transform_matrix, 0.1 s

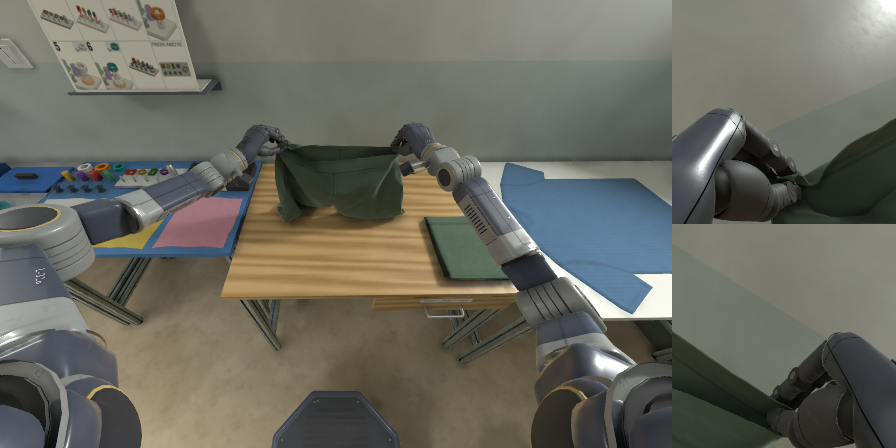R 747 -174 446, 67 28 -69, 68 15 72, 0, tips 15 39 125, 22 49 125, 6 49 126, -12 47 122, -28 49 110. L 748 154 449, 62 -59 -52, -48 24 -85, 0, tips 15 -41 125, 22 -53 126, 3 -50 125, -12 -47 122, -28 -48 110. Base. Head 0 49. Camera 113 1 826, 66 0 -75, 0 -100 0
right matrix: -0.306 0.681 0.666 0.747 0.948 0.151 0.281 -0.174 0.091 0.717 -0.691 0.446; gripper: 0.000; thumb: 0.015 0.039 0.125; index: 0.022 0.049 0.125; middle: 0.006 0.049 0.126; ring: -0.012 0.047 0.122; little: -0.028 0.049 0.110
left matrix: -0.623 -0.478 0.620 0.748 -0.771 0.237 -0.592 0.154 0.136 -0.846 -0.515 0.449; gripper: 0.000; thumb: 0.015 -0.041 0.125; index: 0.022 -0.053 0.126; middle: 0.003 -0.050 0.125; ring: -0.012 -0.047 0.122; little: -0.028 -0.048 0.110
base: 0.000 0.000 0.000
head: 0.002 0.852

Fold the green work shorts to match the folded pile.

right matrix: -0.304 0.681 0.666 0.752 0.949 0.151 0.278 -0.175 0.089 0.716 -0.692 0.446; gripper: 0.001; thumb: 0.019 0.076 0.105; index: 0.019 0.029 0.116; middle: 0.005 0.037 0.119
left matrix: -0.618 -0.479 0.624 0.753 -0.775 0.237 -0.585 0.157 0.132 -0.845 -0.518 0.447; thumb: 0.020 -0.078 0.105; index: 0.019 -0.030 0.115; middle: 0.005 -0.041 0.120
base: -0.005 -0.001 0.000
head: 0.001 0.852
